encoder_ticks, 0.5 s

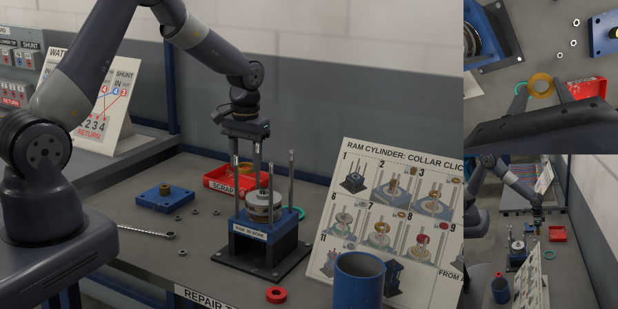R joints 18 46 80 0 54 -19, 531 -154 147, 0 0 -100, 0 100 0, 53. Torso joints 561. Base. Camera -528 -850 665, 77 53 -36, 57 -82 -2
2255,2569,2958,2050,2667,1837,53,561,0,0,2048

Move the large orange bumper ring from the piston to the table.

2252,2701,2962,2052,2529,1838,38,561,0,0,2048
